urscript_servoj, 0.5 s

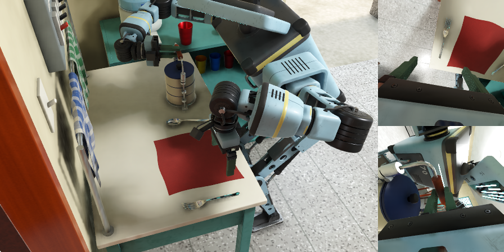R joints 133 35 -107 90 5 105 -12, 380 -116 356, -93 38 0, -1 0 100, 17. L joints 26 109 27 113 116 -99 31, 394 431 344, 0 0 -100, 0 -100 0, 110. Torso joints 308. Base. Camera 662 1095 1145, -18 -70 -69, -96 28 -3
servoj([2.3221, 0.6056, -1.8588, 1.5643, 0.0878, 1.8254, -0.2025]) # right
rq_move(214) # right
servoj([0.4605, 1.9096, 0.4706, 1.9668, 2.0180, -1.7334, 0.5352]) # left
rq_move(0) # left
set_torso([0.308])
set_base([0.000, 0.000, 0.0000])

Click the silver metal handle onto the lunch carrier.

servoj([2.3047, 0.6009, -1.8619, 1.5529, 0.0720, 1.8291, -0.2162]) # right
rq_move(254) # right
servoj([0.4545, 1.9153, 0.4721, 1.9625, 2.0202, -1.7294, 0.5329]) # left
set_base([0.000, 0.000, 0.0001])
